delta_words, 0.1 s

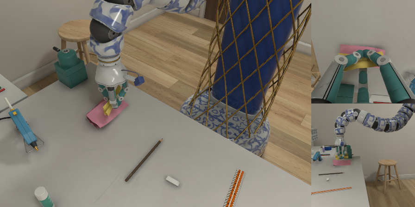R -119 542 568, 0 100 -1, -85 -1 -53, 1, tips 0 -6 148, 6 2 149, -11 6 148. Camera 618, 0 69 72, 100 -1 0

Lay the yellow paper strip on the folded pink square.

R left 30 down 27 away 32 cw 4 open 6t500515492i481490487m519489489
